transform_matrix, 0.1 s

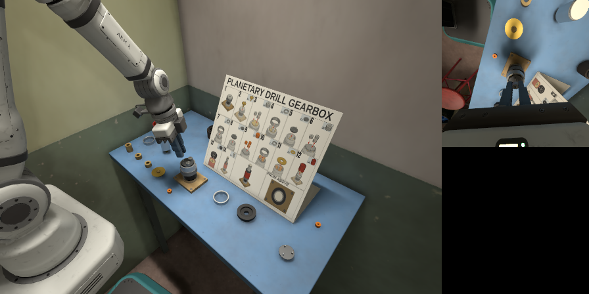R 439 -78 128, 6 -19 -98, 95 31 0, 12. Base. Camera 35 -482 593, 66 42 -63, 51 -86 -3
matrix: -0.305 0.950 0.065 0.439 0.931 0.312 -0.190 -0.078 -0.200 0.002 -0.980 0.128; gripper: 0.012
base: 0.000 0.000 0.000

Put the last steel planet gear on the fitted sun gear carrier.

matrix: -0.306 0.950 0.065 0.439 0.931 0.312 -0.190 -0.080 -0.201 0.002 -0.980 0.121; gripper: 0.009
